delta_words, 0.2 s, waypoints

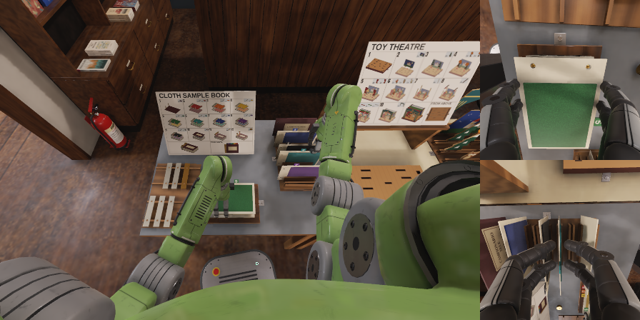R 306 673 451, 0 100 0, 1 0 -100, 12, tips 18 -14 146, 18 14 146, -18 14 147, -18 -15 146. L -71 773 272, -2 100 1, 0 -1 100, 124, tips 18 70 148, 18 -70 147, -18 -70 147, -18 70 148. Base. Head -10 60. Camera 1647, 0 87 50, 100 0 0

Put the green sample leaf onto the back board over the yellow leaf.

R right 1t500500500i500500500m500499500r500500500 L down 8 close 15t500472504i500542504m500542504r500457504 B500500500
